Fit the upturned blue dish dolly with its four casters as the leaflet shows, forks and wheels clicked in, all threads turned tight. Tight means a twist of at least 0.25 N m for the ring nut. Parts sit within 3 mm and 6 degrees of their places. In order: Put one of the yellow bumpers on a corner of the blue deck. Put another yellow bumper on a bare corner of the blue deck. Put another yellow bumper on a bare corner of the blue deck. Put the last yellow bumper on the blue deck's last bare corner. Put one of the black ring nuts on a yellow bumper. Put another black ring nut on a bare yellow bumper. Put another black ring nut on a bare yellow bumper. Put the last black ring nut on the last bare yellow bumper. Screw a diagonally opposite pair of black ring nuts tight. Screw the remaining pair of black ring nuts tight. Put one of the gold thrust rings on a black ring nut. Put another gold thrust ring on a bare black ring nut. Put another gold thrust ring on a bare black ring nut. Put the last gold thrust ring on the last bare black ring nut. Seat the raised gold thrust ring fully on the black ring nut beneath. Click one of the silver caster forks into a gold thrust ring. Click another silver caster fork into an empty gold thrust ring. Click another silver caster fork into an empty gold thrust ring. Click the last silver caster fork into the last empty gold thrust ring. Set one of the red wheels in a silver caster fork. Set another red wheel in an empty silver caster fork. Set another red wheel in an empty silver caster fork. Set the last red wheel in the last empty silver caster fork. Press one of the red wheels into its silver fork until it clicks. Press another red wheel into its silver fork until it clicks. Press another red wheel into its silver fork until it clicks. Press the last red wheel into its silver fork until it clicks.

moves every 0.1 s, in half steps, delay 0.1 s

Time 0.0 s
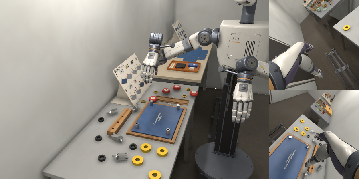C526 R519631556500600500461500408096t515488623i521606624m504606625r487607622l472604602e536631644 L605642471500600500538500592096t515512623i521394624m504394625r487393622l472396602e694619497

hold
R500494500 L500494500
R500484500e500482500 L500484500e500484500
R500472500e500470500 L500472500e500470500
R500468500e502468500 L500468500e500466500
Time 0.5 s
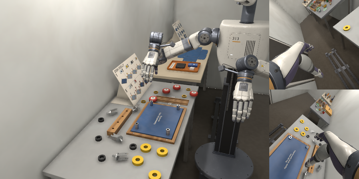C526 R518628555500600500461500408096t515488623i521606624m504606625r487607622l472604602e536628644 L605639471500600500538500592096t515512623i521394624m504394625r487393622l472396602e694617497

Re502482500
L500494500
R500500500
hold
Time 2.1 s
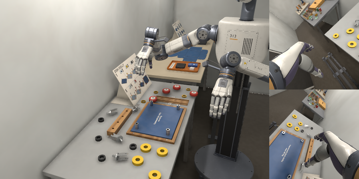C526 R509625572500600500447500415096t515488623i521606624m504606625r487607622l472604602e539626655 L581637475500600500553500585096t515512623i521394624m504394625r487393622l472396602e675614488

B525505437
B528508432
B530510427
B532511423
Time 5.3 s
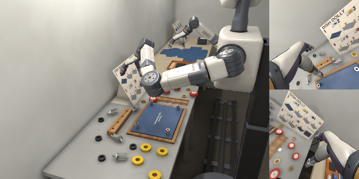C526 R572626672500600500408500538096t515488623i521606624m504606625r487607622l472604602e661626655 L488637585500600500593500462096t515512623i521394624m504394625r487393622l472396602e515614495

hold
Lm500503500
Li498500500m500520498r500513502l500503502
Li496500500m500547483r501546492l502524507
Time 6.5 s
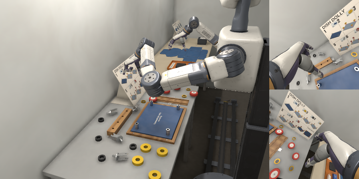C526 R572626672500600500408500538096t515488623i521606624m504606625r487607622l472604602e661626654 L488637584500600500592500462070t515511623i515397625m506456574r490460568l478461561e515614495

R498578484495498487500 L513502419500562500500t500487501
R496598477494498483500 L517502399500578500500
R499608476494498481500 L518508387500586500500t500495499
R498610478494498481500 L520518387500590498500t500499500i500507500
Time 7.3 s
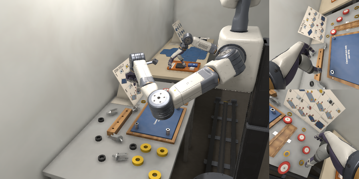C526 R573661664521598492409522536096t515488623i521606624m504606625r487607622l472604602e662634649 L495645545499600499510499400047t515496625i515412626m506456574r490460566l478461560e521617447

R499534494 L517584393500586498500
L517592397500584498500
R500502502500500500500 L516598401500580498500
L516602405500576500500
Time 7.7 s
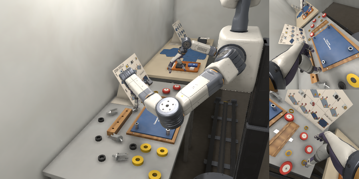C526 R573665663523597491410524536096t515488623i521606624m504606625r487607622l472604602e662635648 L498659527500600500462500408046t515495625i515412626m506456574r490460566l478461560e527619439

L515606411500572500500
L515610413500570500500
L514604423500564500500e506516505
R500500500 L513594431500558500500
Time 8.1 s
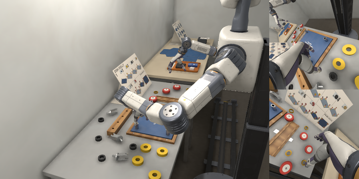C526 R573665664523597491410524536096t515488623i521606624m504606625r487607622l472604602e662635648 L501680510500600500424500435046t515495625i515412626m506456574r490460566l478461560e531623436

L510574447500546500500
L508558459498536500500
L505534474498522502500
hold
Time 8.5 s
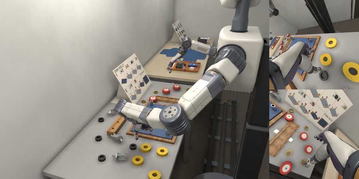C526 R573665663523597491410524536096t515488623i521606624m504606625r487607622l472604602e662635648 L503694500500600500408500461046t515495625i515412626m506456574r490460566l478461560e531626438

L500502496500502500500
hold
hold
hold
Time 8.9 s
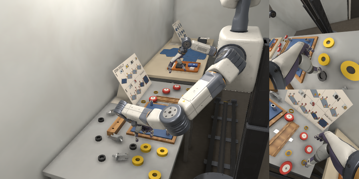C526 R573665664523597491410524536096t515488623i521606624m504606625r487607622l472604602e662635648 L503694499500600500408500461046t515495625i515412626m506456574r490460566l478461560e531626437

L500502500
L500506498
L502510496
L503510494
L503510494
L503510492
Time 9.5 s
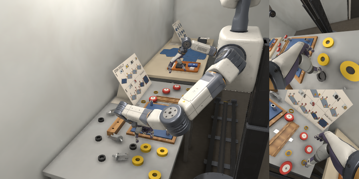C526 R573665664523597491410524536096t515488623i521606624m504606625r487607622l472604602e662635648 L503696499500600500408500461046t515495625i515412626m506456574r490460566l478461560e532627437

L503512492
L503512492
L503510494
L502510496
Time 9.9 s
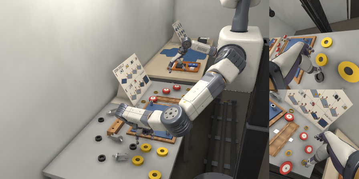C526 R573665664523597491410524536096t515488623i521606624m504606625r487607622l472604602e662635648 L503698498500600500408500461046t515495625i515412626m506456574r490460566l478461560e533627437

L502510496
L504510496
L504510496
L502512496
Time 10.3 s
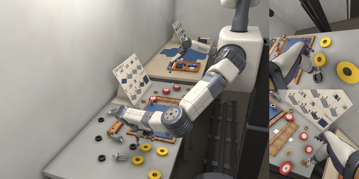C526 R573665664523597491410524536096t515488623i521606624m504606625r487607622l472604602e662635648 L504700497500600500408500461046t515495625i515412626m506456574r490460566l478461560e533628436

L500512496
L500512498
L500512498
L500514498
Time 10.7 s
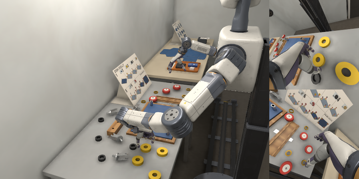C526 R573665663523597491410524536096t515488623i521606624m504606625r487607622l472604602e662635648 L504702496500600500408500461046t515495625i515412626m506456574r490460566l478461560e534629437

L500514498
L500512500
L500512500
L500514500
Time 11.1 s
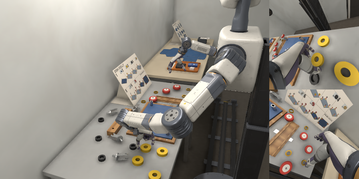C526 R573665663523597491410524536096t515488623i521606624m504606625r487607622l472604602e662635648 L504705496500600500408500461046t515495625i515412626m506456574r490460566l478461560e534630437

L502514500
L502512500
L500510500
L500512500
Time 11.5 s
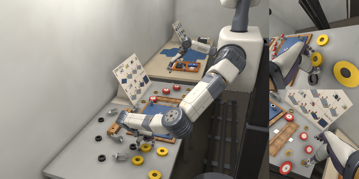C526 R573665664523597491410524536096t515488623i521606624m504606625r487607622l472604602e662635648 L504707496500600500408500461046t515495625i515412626m506456574r490460566l478461560e534631438

L500512500
L500512500
L500500500t500495500i500505500
Lt500484499i500517499m500500497r500500497l501500498
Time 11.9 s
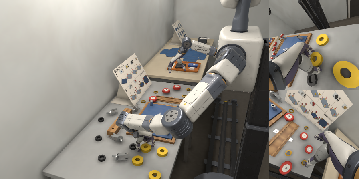C526 R573665664523597491410524536096t515488623i521606624m504606625r487607622l472604602e662635648 L504708496500600500408500461046t515495625i516412626m506456574r490460566l478461560e534631439

Lt501472497i502527497
Lt501472496i502526496m500500497l501500497
Lt502471494i503529493m500500497r500500497l501500497
Lt502471494m500500497
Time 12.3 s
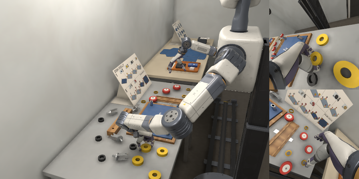C526 R573665664523597491410524536096t515488623i521606624m504606625r487607622l472604602e662635648 L504708496500600500408500461032t515486625i516421626m506456571r490460563l479461557e534631439

Lt501478496i502522496m500500497r500500497l500500498
L500498498500500502500t500488498i501513498m500500497r500500497l500500498
L500496498m500500497l500500498
L500496498m500500497r499499497l500499498
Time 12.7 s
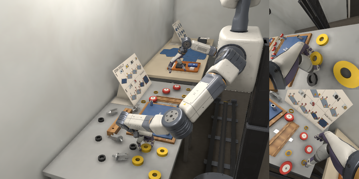C526 R573665664523597491410524536096t515488623i521606624m504606625r487607622l472604602e662635648 L504708496500600500408500461032t515486625i515421626m506456568r491460560l479461555e534631438

Lm500500497l500499498
Lm501500497
hold
Lm500499499r500499499l500499499
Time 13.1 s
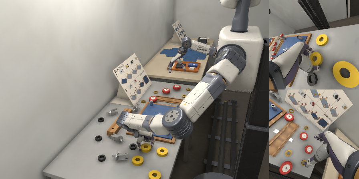C526 R573665663523597491410524536096t515488623i521606624m504606625r487607622l472604602e662635648 L505708496499600500408499461033t515486624i515421625m506456564r490459557l479460552e534631438

hold
L500498500
L502474504500498500500r500499499l500499499
L505446511500496500500
L522440542500480500500
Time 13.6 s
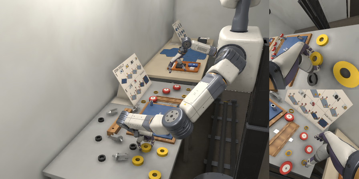C526 R573665664523597491410524536096t515488623i521606624m504606625r487607622l472604602e662635648 L505705496499600500408499461033t515486624i515421625m506455563r490458556l478458551e534629436

L542454579500460500500
L561474609500446500500
L562482615500442500500
L564486617500442500500e509522509
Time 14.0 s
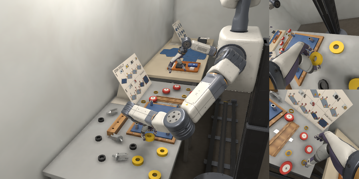C526 R573665663523597491410524536096t515488623i521606624m504606625r487607622l472604602e662635648 L511697508499600499418499442033t515486624i515421625m506455563r490458556l478458551e536630435

L564486617502442500500e506524517
L566486620502442500500
L564484619502442500500
L564484617502442500500
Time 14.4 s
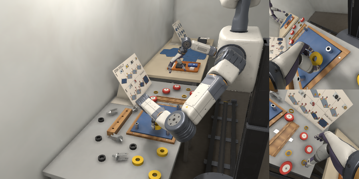C526 R573665663523597491410524536096t515488623i521606624m504606625r487607622l472604602e662635648 L524694530499600499446498416033t515486624i515421625m506455563r490458556l478458551e537635438

L564484617502442500500
L564486617502442500500
L564486617500440498500
L562486617500440500500
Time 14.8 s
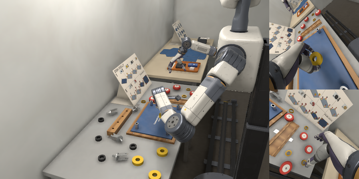C526 R573665663523597491410524536096t515488623i521606624m504606625r487607622l472604602e662635648 L538691556500600499485499401033t515486624i515421625m506455563r490458556l478458551e541648454

L562484617500440500500
L559484611502446502500
L552488596500452500500
L539492572500462502500
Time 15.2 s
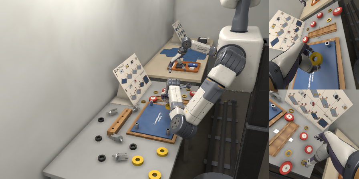C526 R573665664523597491410524536096t515488623i521606624m504606625r487607622l472604602e662635648 L548689575500600499518499402033t515486624i515421625m506455563r490458556l478458551e548658471

L528494555500470500500
L517496532500482502500
hold
hold
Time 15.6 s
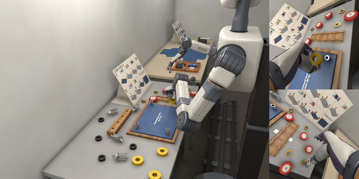C526 R573665664523597491410524536096t515488623i521606624m504606625r487607622l472604602e662635648 L554687586501600499538499408033t515486624i515421625m506455563r490458556l478458551e556662485

L500500498
Lt502486498r500499500
hold
hold
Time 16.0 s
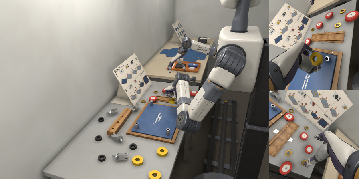C526 R573665663523597491410524536096t515488623i521606624m504606625r487607622l472604602e662635648 L554687587500600499539499408033t516486624i515421625m506455563r490457556l478458551e557663485

L516510502
L532520505
L542526506t500487498
L538524506
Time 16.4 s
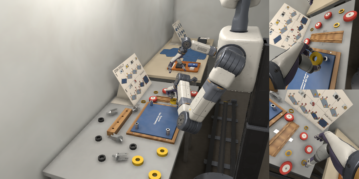C526 R573665663523597491410524536096t515488623i521606624m504606625r487607622l472604602e662635648 L558690587500600499539499408033t516486624i515421625m506455563r490457556l478458551e560664486

L530520503
L522514502
hold
L504502500
